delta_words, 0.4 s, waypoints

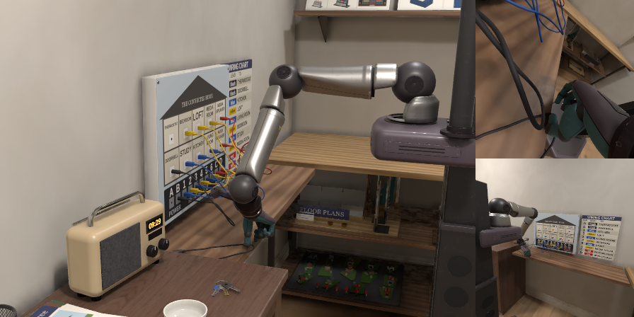R 53 626 1500, -4 100 3, 49 0 87, 13, tips 18 27 106, 17 66 108, 6 44 73, -10 40 66, -21 39 59. Base. Camera 624, 0 24 97, 100 -1 0

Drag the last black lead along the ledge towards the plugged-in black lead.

R left 8 up 4 near 4 open 28t496481512i498517511m500500502r500500500l500500500 B500500500
